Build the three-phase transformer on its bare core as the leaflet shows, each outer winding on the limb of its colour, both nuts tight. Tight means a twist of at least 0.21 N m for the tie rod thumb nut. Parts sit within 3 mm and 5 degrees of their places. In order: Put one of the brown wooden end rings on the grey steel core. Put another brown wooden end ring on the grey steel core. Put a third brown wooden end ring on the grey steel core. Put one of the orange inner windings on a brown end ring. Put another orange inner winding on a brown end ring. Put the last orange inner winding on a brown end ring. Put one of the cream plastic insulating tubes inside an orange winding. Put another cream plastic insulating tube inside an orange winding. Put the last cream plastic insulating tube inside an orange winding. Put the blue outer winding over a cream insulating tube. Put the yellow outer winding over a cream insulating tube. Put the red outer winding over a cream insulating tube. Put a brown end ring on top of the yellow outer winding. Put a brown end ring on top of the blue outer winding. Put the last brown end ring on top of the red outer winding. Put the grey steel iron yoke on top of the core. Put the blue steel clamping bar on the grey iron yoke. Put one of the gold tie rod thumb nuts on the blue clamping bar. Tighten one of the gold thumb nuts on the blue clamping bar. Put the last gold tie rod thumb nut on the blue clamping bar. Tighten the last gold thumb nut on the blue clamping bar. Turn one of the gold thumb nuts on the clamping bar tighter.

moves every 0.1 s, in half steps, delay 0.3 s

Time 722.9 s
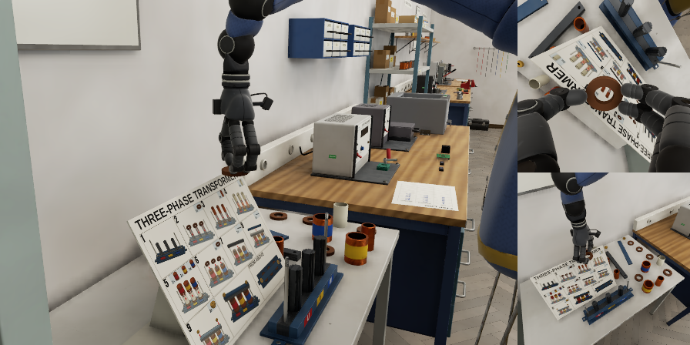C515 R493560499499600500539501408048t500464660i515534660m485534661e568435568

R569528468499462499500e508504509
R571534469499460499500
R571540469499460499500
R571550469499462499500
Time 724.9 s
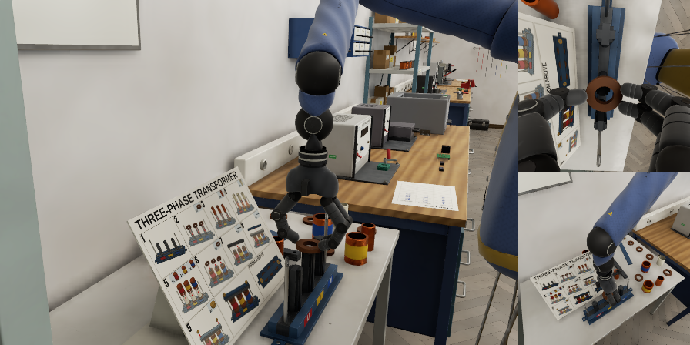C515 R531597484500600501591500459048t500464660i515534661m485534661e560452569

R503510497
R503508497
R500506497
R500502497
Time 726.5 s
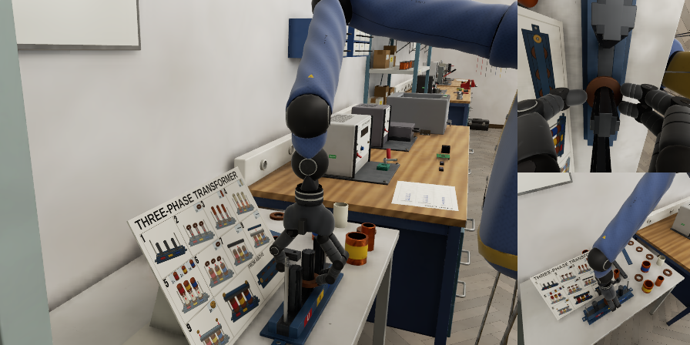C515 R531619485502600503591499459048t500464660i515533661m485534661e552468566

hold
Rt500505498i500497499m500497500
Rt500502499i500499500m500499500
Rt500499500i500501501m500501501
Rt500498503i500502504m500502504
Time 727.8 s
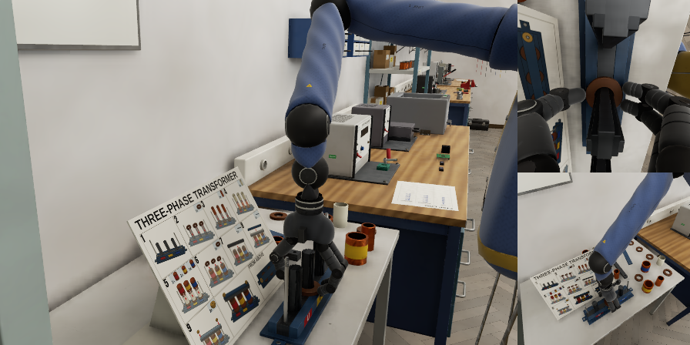C515 R531623485502600503591500459055t500461665i515538667m485538667e551471566

R501446499t500499501i500501500
R503416500
R503396503e535418512
R511388515499498499500e551408524
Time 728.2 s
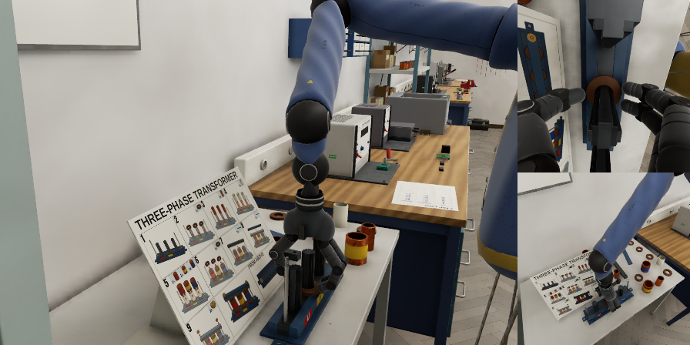C515 R531621485502600503591500459055t500460665i515538667m485538667e552470566

R519396533500496497500
R531412555500492497500
R541430574500490500500
R547450588500490500500e599460578
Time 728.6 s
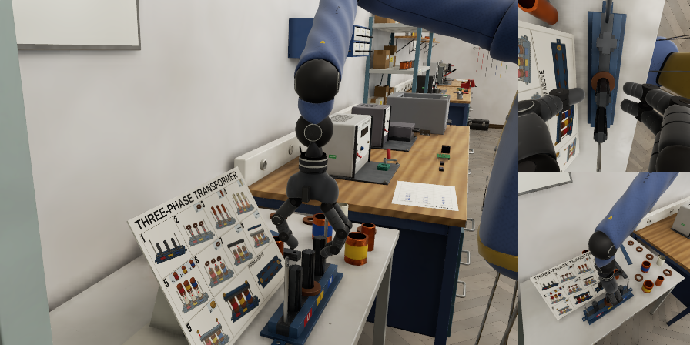C515 R533598488501600503592500460056t500460666i515538667m485538667e559454569

R552466592499488499500e602472575
R553482593500488497500e600484574
R556492596501488499500e605498578
R555502598500488500500e608508575
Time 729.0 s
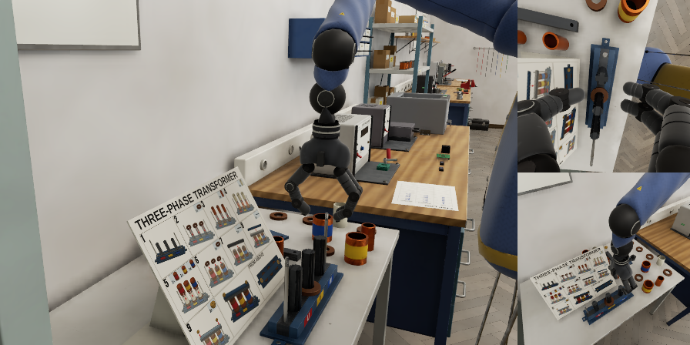C515 R540586502500600502594500466056t500460666i515538667m485538667e577441582

R556508596500488500500e609514570
R555514595501488499500e606520565
R555520595501488499500e607526561
R553524593500490500500e609530555
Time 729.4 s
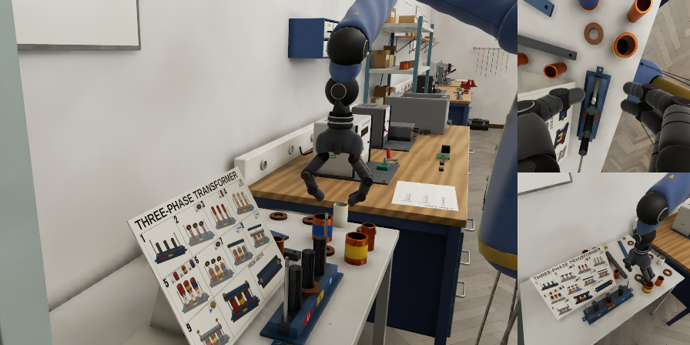C515 R553585525500600501597500476056t500460666i515538667m485538667e599440598

R553528593500490500500e612534552
R555532592501488501500e607538545
R553534591503488500500
R553538591503490500500
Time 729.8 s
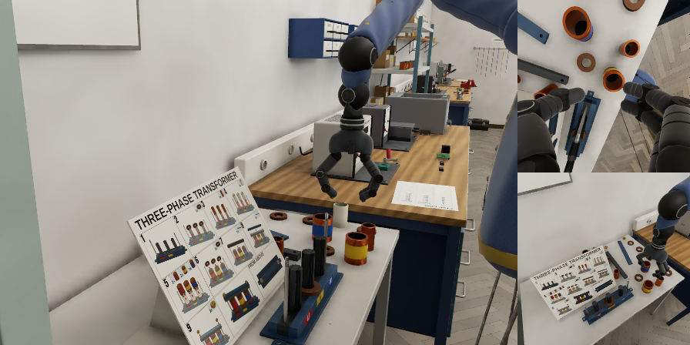C515 R564589545500600500599500484056t500460666i515538667m485538667e622444611

R550542588500490500500e602546530
R550548585500490500500e596546524
R546548581501490501500e595562523
R545556575503490500500e604596528
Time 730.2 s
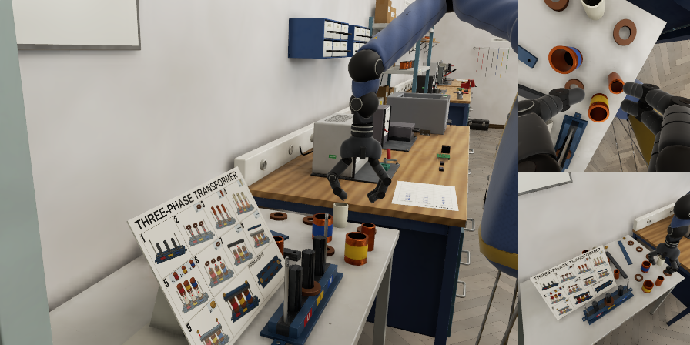C515 R575597565500600500600500492056t500460666i515538667m485538667e644452619

R542562573503492500500e602618524
R534558555500494500500e579604514
R520548531501496501500e547574507
R508528512e521544503
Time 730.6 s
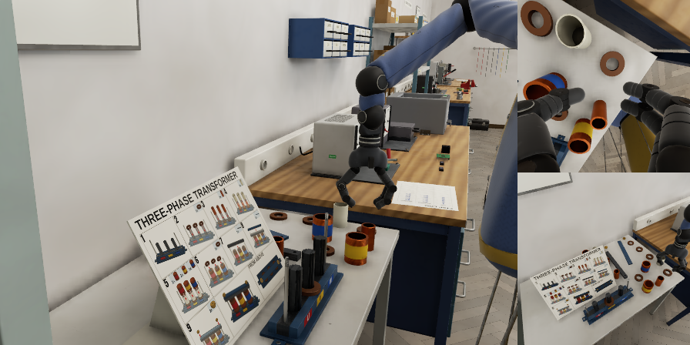C515 R584609582500600500600500500056t500460666i515538667m485538667e665466625

R500510500503500500500e509522502
hold
hold
R500506497
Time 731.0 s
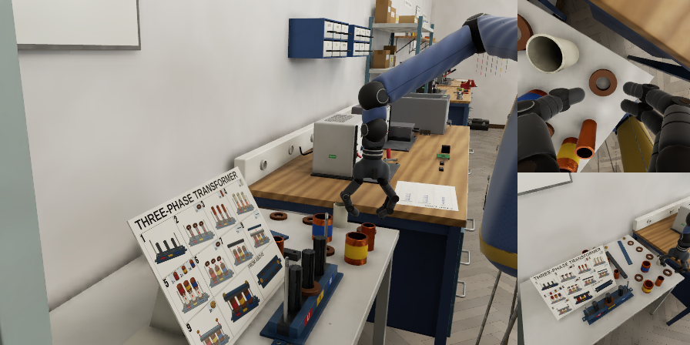C515 R588618589500600499600500502056t500460666i515538667m485538667e675482627

R500518497e506526503
R499540499e504544504
R501556499e497550503
R500552497e500542503
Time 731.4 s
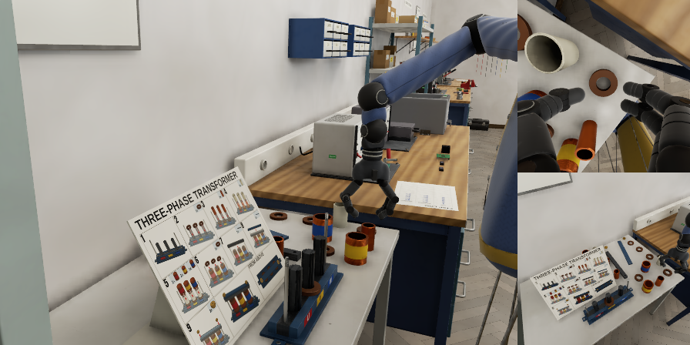C515 R588619589500600500600500502056t500460666i515538667m485538667e675483627

R500534497e504532501
R501514496
hold
hold
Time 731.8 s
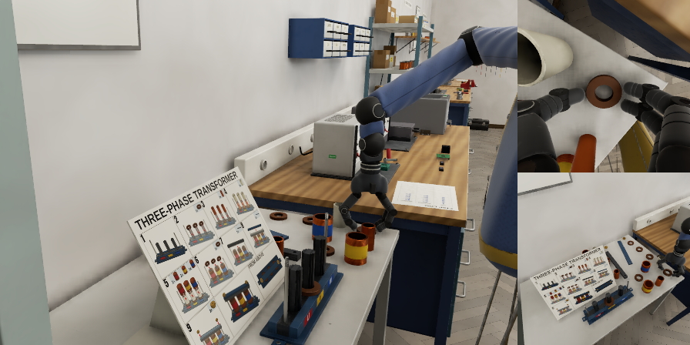C515 R587629589500600500600500502056t500460666i515538667m485538667e674491628

hold
Rt500502498i500496494m500496494
Rt500505493i500496493
Rt500505494i500496495m500496495
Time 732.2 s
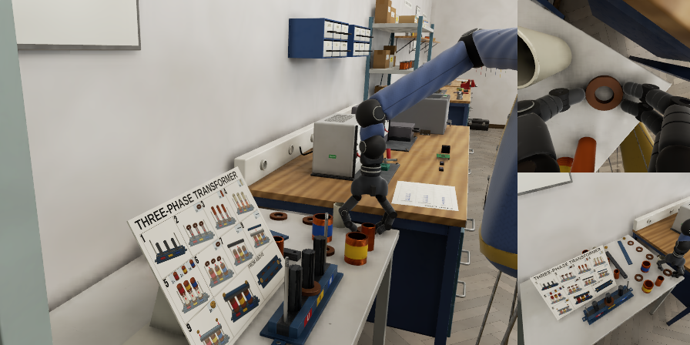C515 R587631589500600500600500502056t500460665i515538667m485538667e674493628

Rt500501500i500496498m500501500
Rt500497504i500501500m500501500
Rt500500504i500499500m500499500
Rt500502501m500497499
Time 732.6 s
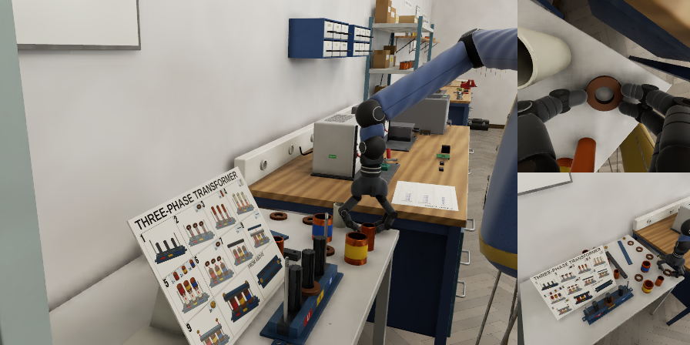C515 R587631589500600500600500502047t500464659i515534661m485534661e674493628

Rt500504498i500497498m500496498
Ri500496498
R501490499t500504497m500496498
R500480497t500505497i500495499m500495499
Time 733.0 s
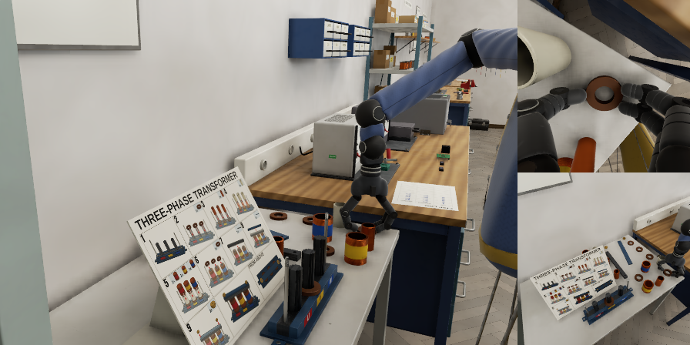C515 R587631589500600500600500502049t500462664i515534661m485534661e674493628

R497458492t500505497m500495499
R493436483t500506497i500495499
R482418466500502500500
R470412446m500495498e469462499
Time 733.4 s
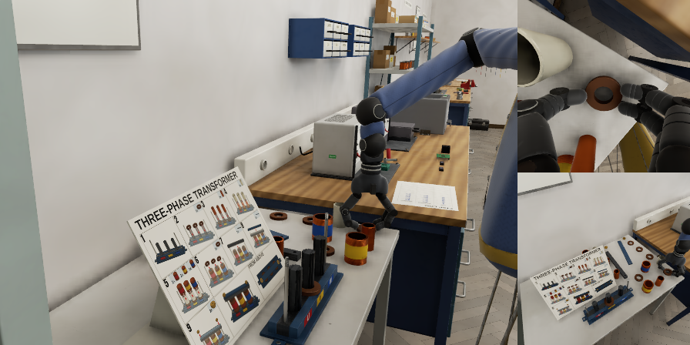C515 R587628589500600500600500502047t500463661i515533660m485533660e675493628

R461418433501504499500e442456499
R456426423500504497500e431458500
R453434418499504499500e423464496
R451440413499504499500e419464495
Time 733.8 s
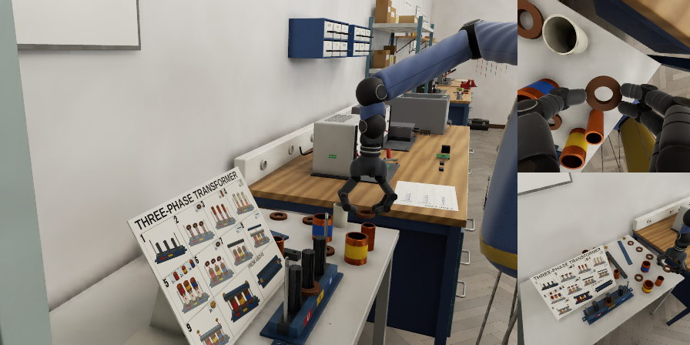C515 R584614583499600500600501501047t500463661i515533660m485533660e673486627

R453444412499506499500e413466489
R451446408500506500500e404466484
R448452408500504500500e404466481
R448456405499504499500e398470476
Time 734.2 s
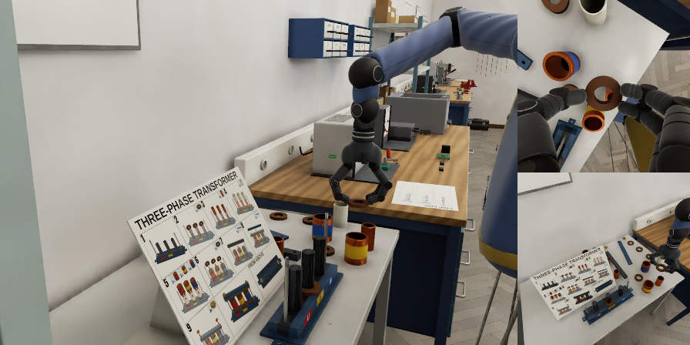C515 R575601567500600500600500498047t500463661i515533660m485533660e656478626

R448460405499506499500e396452466
R448462405e394434454
R448466405500504500500e398446452
R449468404499506501500e405468453
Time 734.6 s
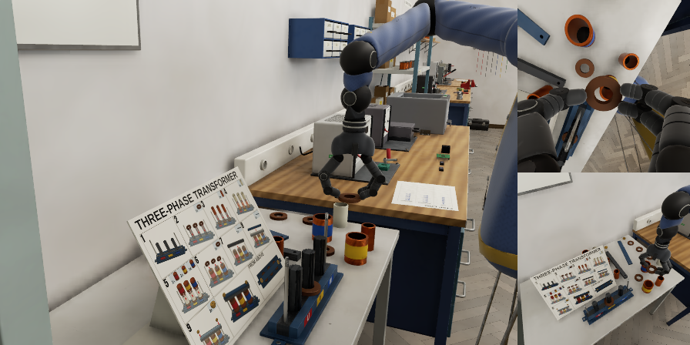C515 R565591548500600501600500494047t500463661i515533660m485533660e633470622

R448474402497506500500e407480451
R446482404497506500500e405488444
R445492403500506500500e401498443
R449508407500504500500e405512444
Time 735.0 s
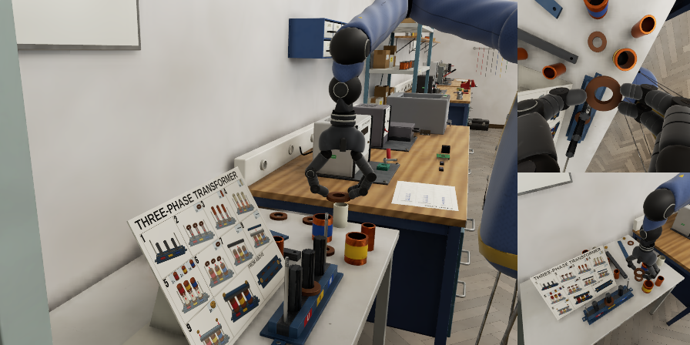C515 R552583526500600501599500489047t500463661i515533660m485533660e609458610

R464542430499504501500e424536459
R481572459499502501500
R493576483
R500558494t500505499i500495498
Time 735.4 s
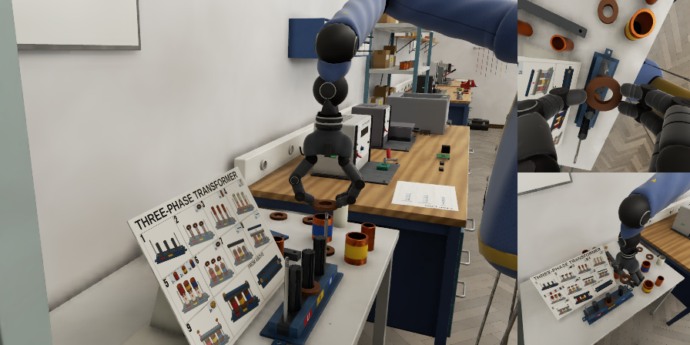C515 R541584507500600501599500485047t500463661i515533660m485533660e587456597

R503530500
R503508497
hold
hold
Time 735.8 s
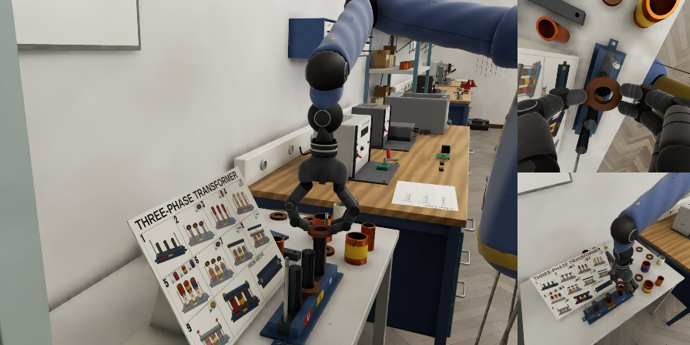C515 R540598504500600500599500485047t500463661i515532660m485533660e578467594

hold
R499502499502500507500
R500504500502500513500
R501506499
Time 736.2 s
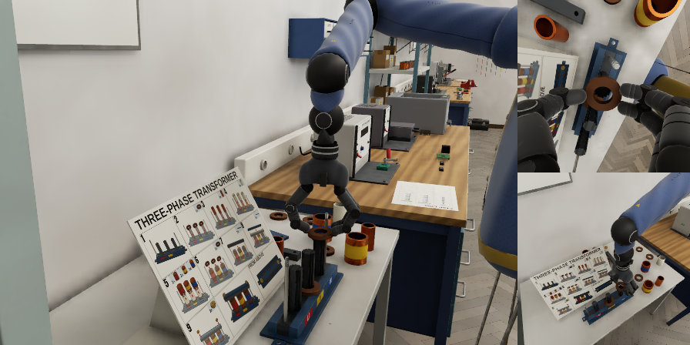C515 R540598504500600500599500485047t500462662i515532660m485533660e578468594

R503506497
R501506496
R501506496
R500504497
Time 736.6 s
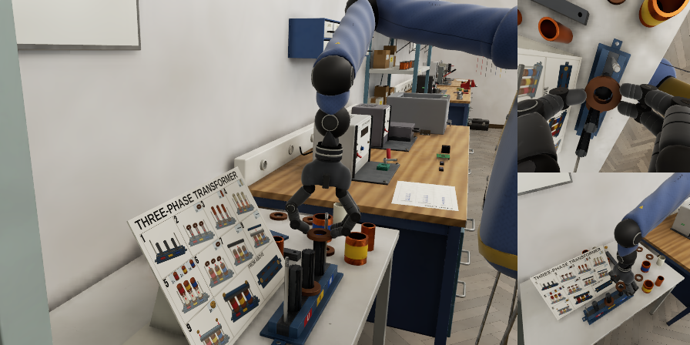C515 R540599504494600501599506485047t500462662i515532660m485533660e579469595

hold
hold
R501498496501500501500
hold
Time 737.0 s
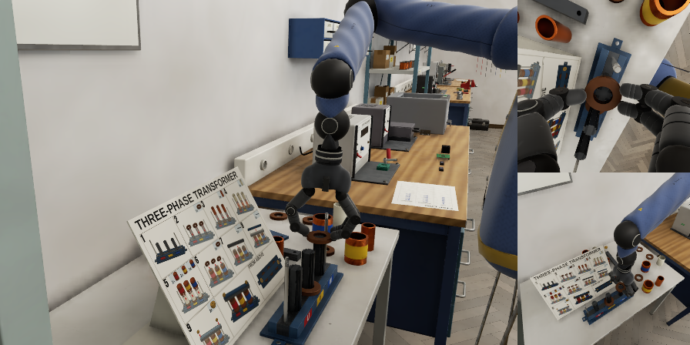C515 R540601504494600501599506485047t500462662i515532660m485533660e578471595

hold
R500518497
R501540499e496530504
R501554499
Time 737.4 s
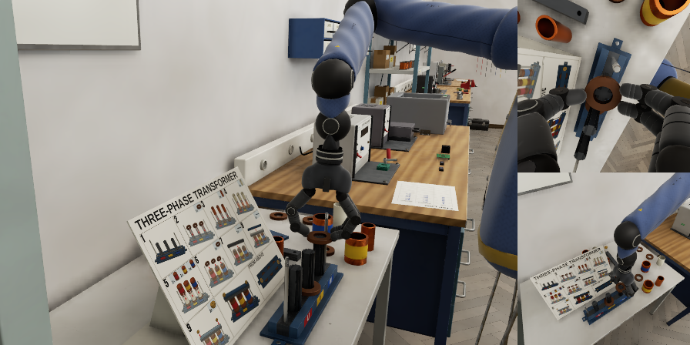C515 R540601504494600501599506485047t500462662i515532660m485533660e578471595

R499558499
R501562499
R501560499
R501546499
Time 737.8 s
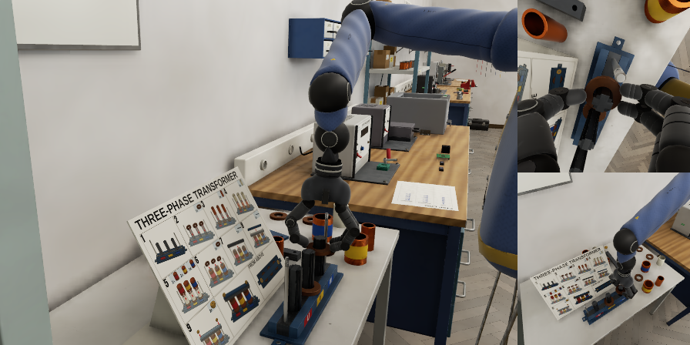C515 R540608504494600501599506485047t500462662i515532660m485533660e576476594

R501534499e500526503
R500516497
hold
hold
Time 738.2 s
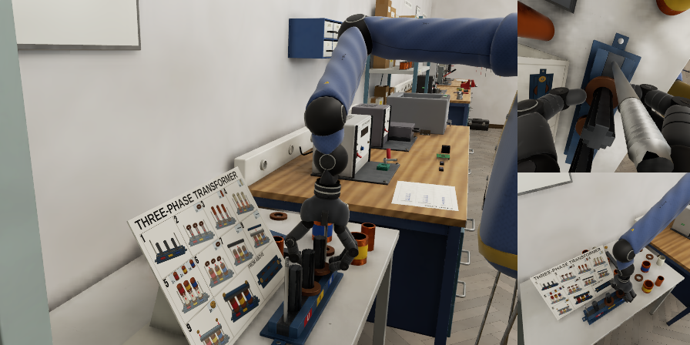C515 R540621504494600501599506485047t500462662i515532660m485533660e575486594

Rt500505498i500496499m500496499
Rt500502500i500499500m500499500
Rt500499501i500501500m500501500
Rt500498502i500502500m500502501
Rt500496506i500504503m500504504
Rt500496506i500504505m500504505
Rt500499502i500505506m500504505
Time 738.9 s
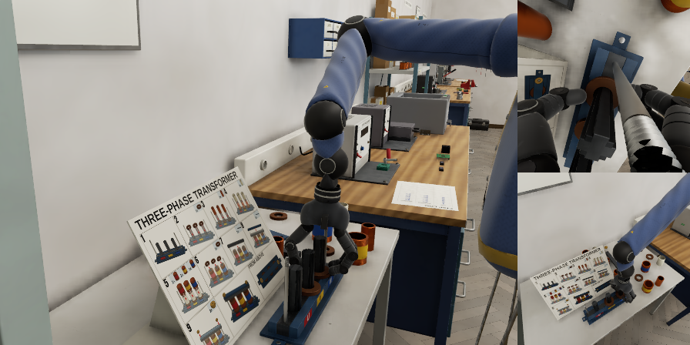C515 R540623504494600501599506485048t500462662i515532660m485533660e574487594

hold
Rt500499499
Rt500500499
Ri500502501
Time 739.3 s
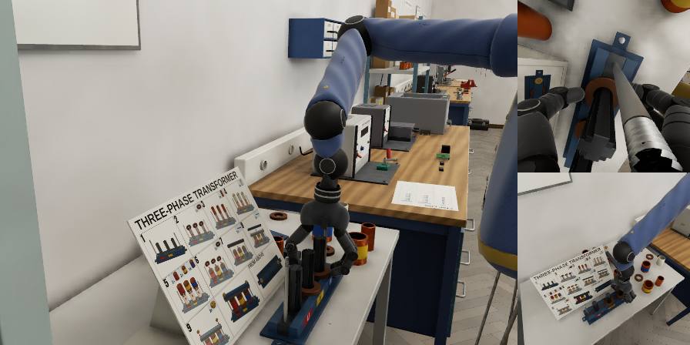C515 R540623504494600501599506485057t500459667i515538665m485538666e574487594

hold
R500494497i500502502
R500472497
R500446497
R500416497i500499500
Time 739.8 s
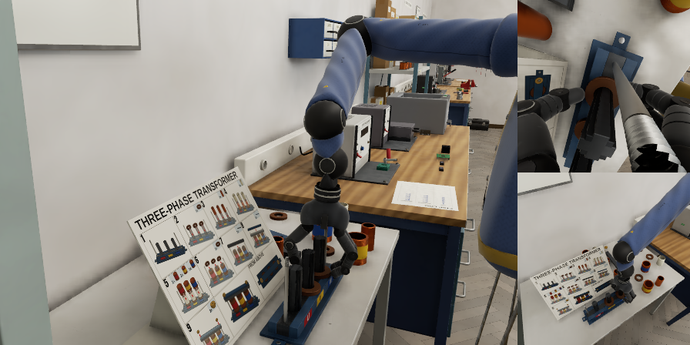C515 R540623504494600501599506485057t500459666i515538666m485539666e574487594

R501396496t500500499i500499499e523420504
R500388497e527408503
R499386501
R502390518500494497500
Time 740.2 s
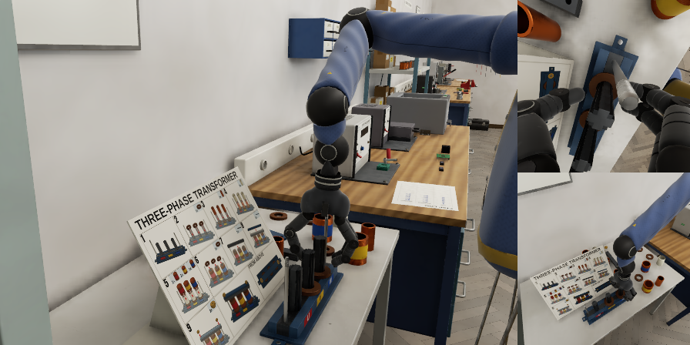C515 R540615505494600501599507485058t500459666i515540668m485539666e576480595

R509404541500488497500
R515438570501482496500
R519476592500476494500e598488558
R523516601500474494500e594516560
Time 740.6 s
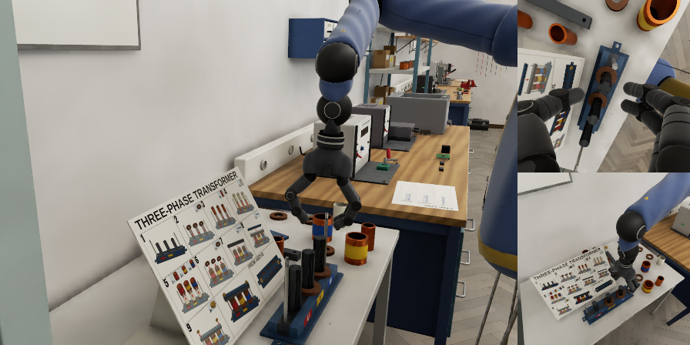C515 R540590506494600501599507486057t500459665i515539667m485539666e583461596

R521538599501474496500e582532555
R521556591501474496500e569542546
R519562587503476497500e565544542
R520566580501478499500e559550536
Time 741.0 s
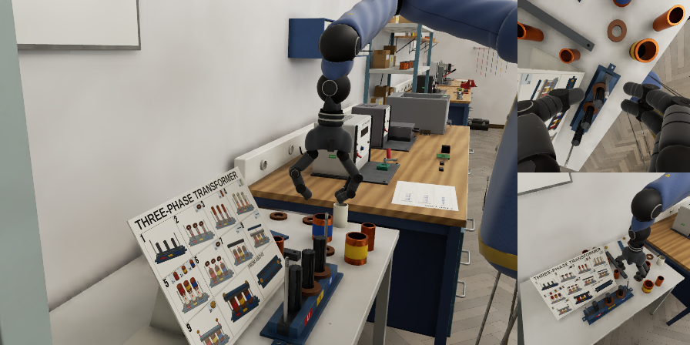C515 R544583524496600500600504502057t500459665i515539667m485539666e602457607

R520568574501480499500e548550530
R514560556501484499500e532544521
R511548536501490499500e521534513
R504522514
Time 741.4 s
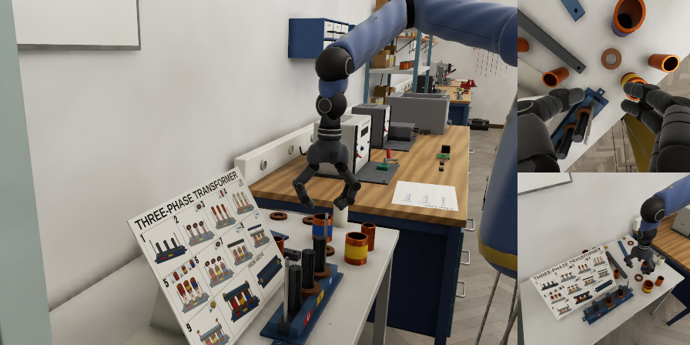C515 R548596543499600500598501520057t500459665i515539667m485539666e615466615

R501506501
hold
hold
R501512499
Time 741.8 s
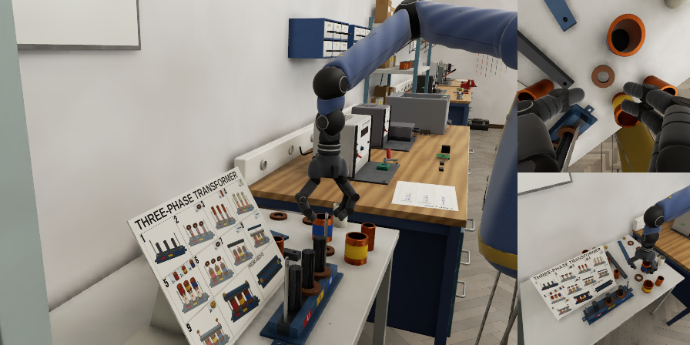C515 R550607552500600499596500528057t500459665i515539667m485539666e619472618

R500530500
R499554499
R497570497
R500580497e482552500
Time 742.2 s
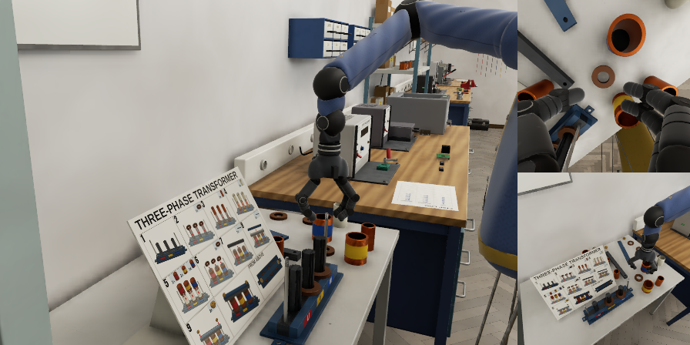C515 R550608552500600500596500528057t500459665i515539667m485539666e619473618

R501574499501500501500e484548499
R501556499
R503536497
R503516497
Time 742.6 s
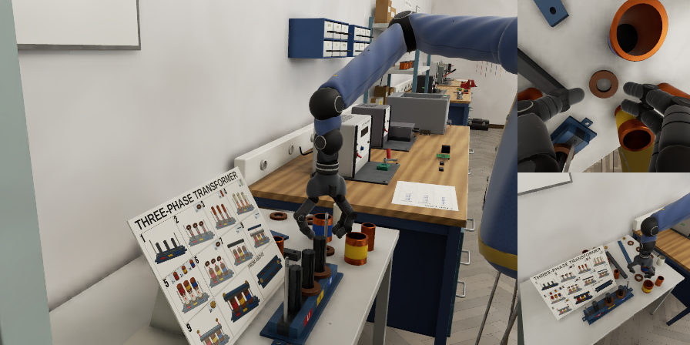C515 R549622552501600500596499528057t500459665i515539667m485539666e615483618

R500502497
hold
Rt500500501
Rt500502498i500496494m500496494
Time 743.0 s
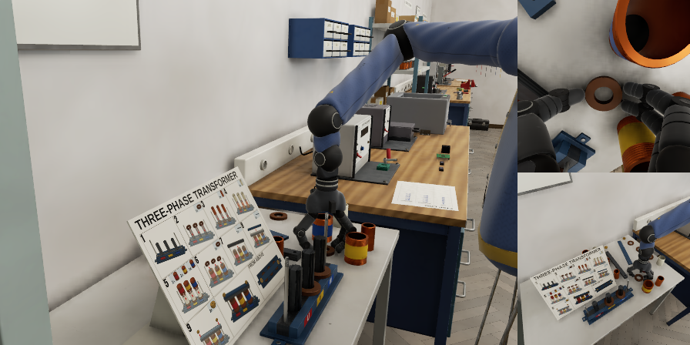C515 R549631552500600500596500528057t500460665i515539667m485539666e613488618

Rt500505494i500495494m500495494
Ri500496495m500495495
Ri500496498m500496498
Rt500498504i500500501m500500501
Rt500500505i500499500m500499500
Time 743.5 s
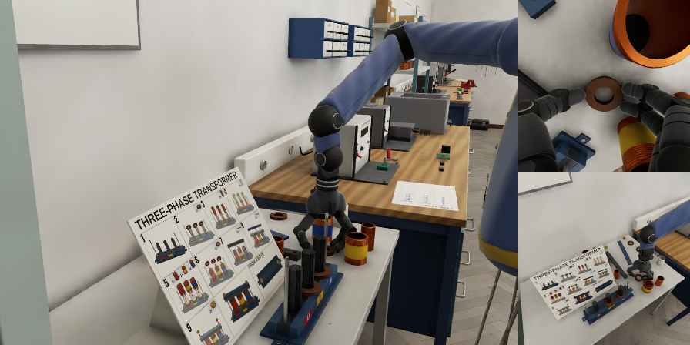C515 R549631552500600500596500528053t500461664i515536663m485536663e613489618

Rt500501504i500499500m500499500
Rt500502501
Rt500503498i500497498m500497498
Rt500504497
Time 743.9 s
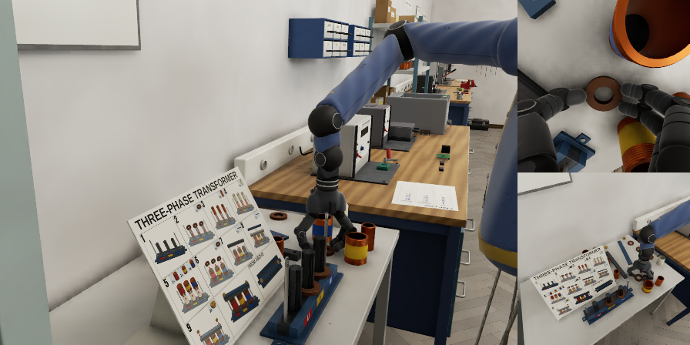C515 R549631552500600500596500528049t500462663i515534661m485534661e613489618

R501498499i500496498m500496498
R501492499t500505497
R500480497t500506497i500495498m500495498
R500456497
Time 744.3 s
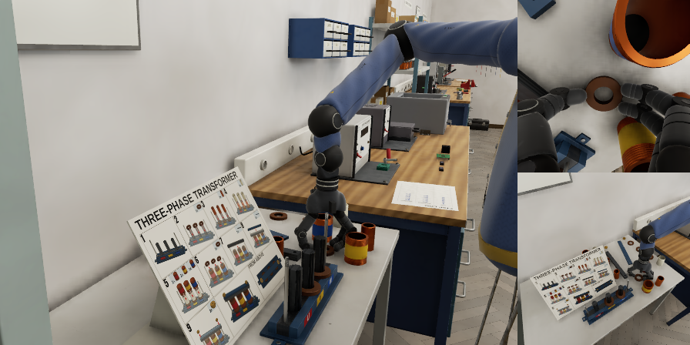C515 R549631552500600500596500528048t500463662i515534661m485534660e613489618

R497432495
R490410491e513442498
R479398484e502434491
R466396472500502497500e486434485
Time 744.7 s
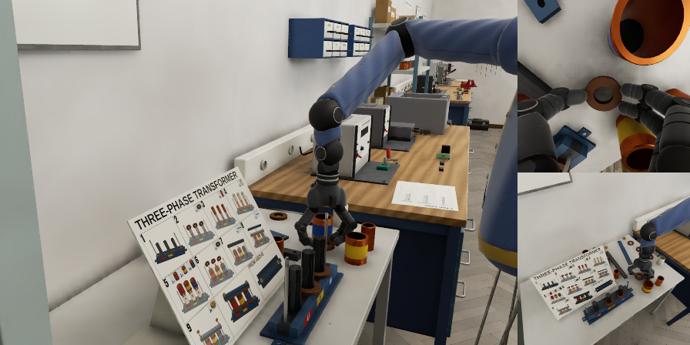C515 R549627552500600500596500528048t500463661i515533660m485533660e615486618

R455402463500504497500e469438478
R446416449500506500500e453446469
R443426438500506500500e443458465
R443436425500508500500e434468460
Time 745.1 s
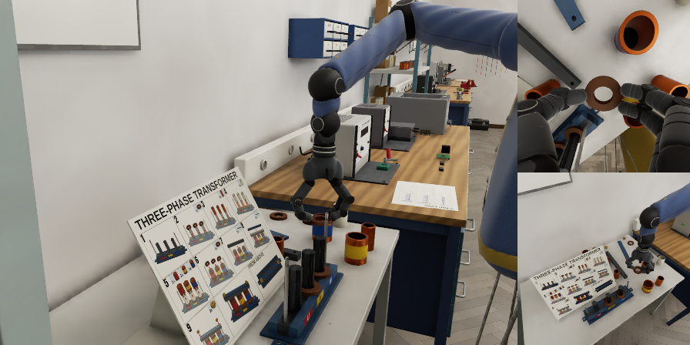C515 R544605548499600500596501527047t500463661i515533660m485533660e615473616

R449446416500508500500e428472454
R459458405499508499500e426478450
R467466396499508499500
R477476391500508500500
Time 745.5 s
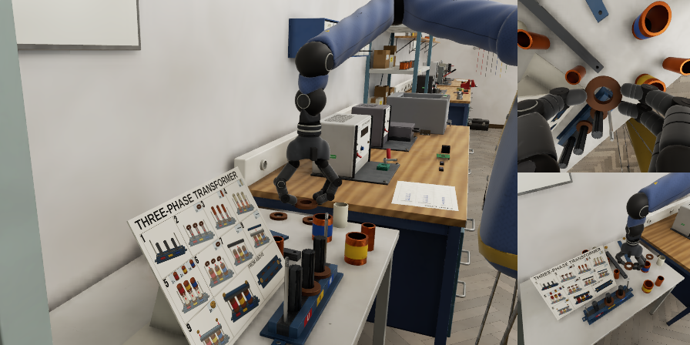C515 R534592537499600500597501522047t500463661i515533660m485533660e603463609

R484482389500508500500
R492490389500508500500
R494496387500508500500e426504439
R497502387500508500500e426508436
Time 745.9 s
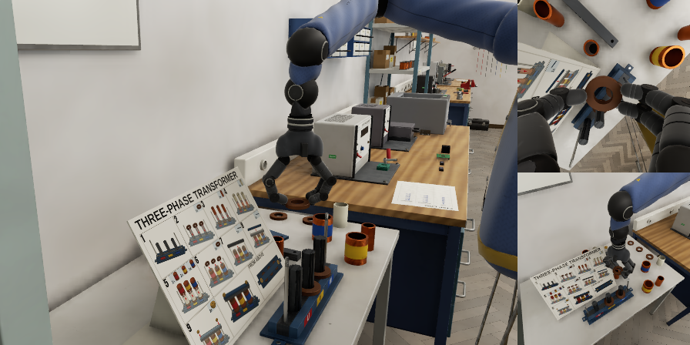C515 R527584514500600501599500516047t500463661i515533660m485533660e586458597

R495508386500510500500e425514433
R494514387499510501500e428520430
R491522390497508500500e432524429
R487534400499508499500
